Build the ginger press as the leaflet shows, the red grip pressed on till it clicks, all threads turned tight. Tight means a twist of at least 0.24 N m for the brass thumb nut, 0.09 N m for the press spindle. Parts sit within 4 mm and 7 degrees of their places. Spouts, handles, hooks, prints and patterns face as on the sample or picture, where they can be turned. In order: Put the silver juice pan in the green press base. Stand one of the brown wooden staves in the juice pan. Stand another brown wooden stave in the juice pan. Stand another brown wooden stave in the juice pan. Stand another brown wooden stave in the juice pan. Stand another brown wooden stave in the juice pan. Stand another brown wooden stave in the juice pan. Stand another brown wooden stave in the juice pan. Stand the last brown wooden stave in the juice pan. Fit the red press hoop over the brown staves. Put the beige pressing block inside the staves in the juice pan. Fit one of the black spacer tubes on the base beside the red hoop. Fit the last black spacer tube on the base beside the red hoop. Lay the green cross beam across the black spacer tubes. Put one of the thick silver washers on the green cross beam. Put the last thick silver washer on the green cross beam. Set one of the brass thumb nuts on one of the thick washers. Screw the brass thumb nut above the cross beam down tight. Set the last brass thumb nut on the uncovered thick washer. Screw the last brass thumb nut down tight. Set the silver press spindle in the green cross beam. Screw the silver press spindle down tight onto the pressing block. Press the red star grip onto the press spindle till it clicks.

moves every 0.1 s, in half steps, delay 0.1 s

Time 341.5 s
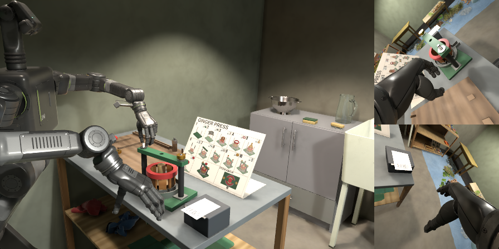C517 R471613425500600500600500496096t515488623i521606624m504606625r487607622l472604602e386552377 L451620579500600500430500572037t516479624i524427625m507427625r490460566l479461559e376560646

L420548612501452501500
L420548612501454501500
L420550612501454501500
L420550612500452500500
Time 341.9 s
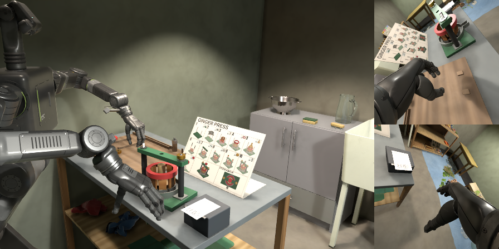C517 R471613425500600500600500496096t515488623i521606624m504606625r487607622l472604602e386552377 L437629599500600500413500549037t516479624i524427625m507427625r490460566l479461559e357556649

L422550611500452500500
L422550611501454501500
L422550611501454501500
L425546608500454500500e442480486
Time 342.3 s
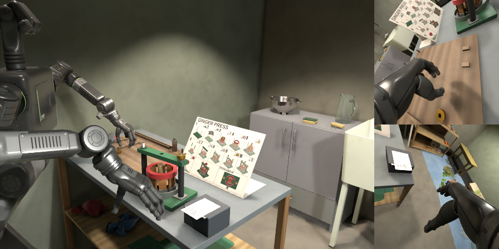C517 R471613425500600500600500496096t515488623i521606624m504606625r487607622l472604602e386552377 L421639621500600500402500518037t516479624i524427625m507427625r490460566l479461559e338548648

L436540591500460500500e452494487
L453530566500472500500e463504490
L474518539501484501500
L491506519501492501500
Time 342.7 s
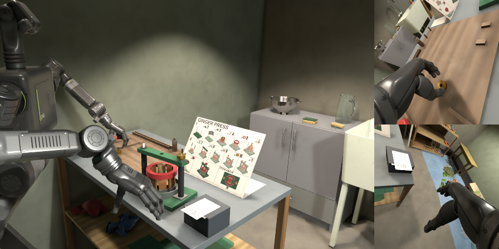C517 R471613426500600500600500496096t515488623i521606624m504606625r487607622l472604602e386552377 L409646637500600500400500494037t516479624i524427625m507427625r490460566l479461559e328545646

hold
hold
hold
hold
hold
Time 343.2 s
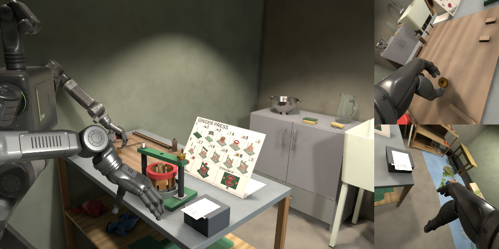C517 R471613426500600500600500496096t515488623i521606624m504606625r487607622l472604602e386552377 L408647638500600500400500492037t516479624i524427625m507427625r490460566l479461559e327546645

L504500498
L506500497
L506500497
L504500498
hold
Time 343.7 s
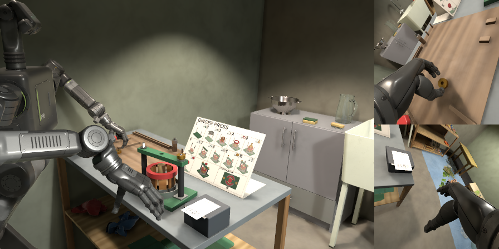C517 R471613425500600500600500496096t515488623i521606624m504606625r487607622l472604602e386552377 L409647638500600500400500492037t516479624i524427625m507427625r490460566l479461559e327546645

hold
Lt499502500i500498500m500498500
Lt499504500i500496500m500495500
L501506499i500496500
L500516500t500503500
L501528501
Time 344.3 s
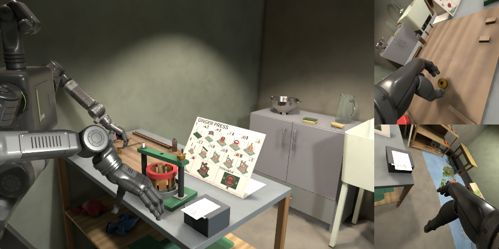C517 R471613425500600500600500496096t515488623i521606624m504606625r487607622l472604602e386552377 L409648638499600500400500492044t515483624i524424625m507423625r490460566l479461559e328546645

L501532501499500499500
L503526500
L503516500
hold
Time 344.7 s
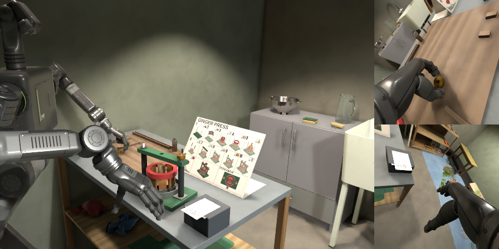C517 R471613426500600500600500496096t515488623i521606624m504606625r487607622l472604602e386552377 L409653638500600500400500492046t515484624i524423625m507423625r490460566l479461559e330550646

hold
L500500500
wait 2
Lt500494500i500505500m500505500
hold
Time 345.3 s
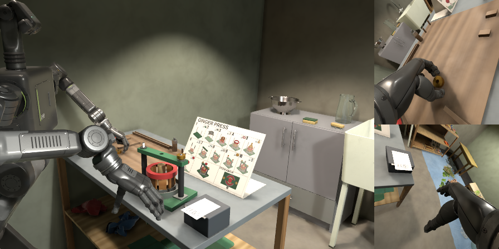C517 R471613425500600500600500496096t515488623i521606624m504606625r487607622l472604602e386552377 L409654638500600500400500492046t515484624i524423625m507423625r490460566l479461559e330550646

Li500505500m500505500
Lt500496500i500505500m500505500
Lt500496500i500505500m500505500
Li500505500m500505500
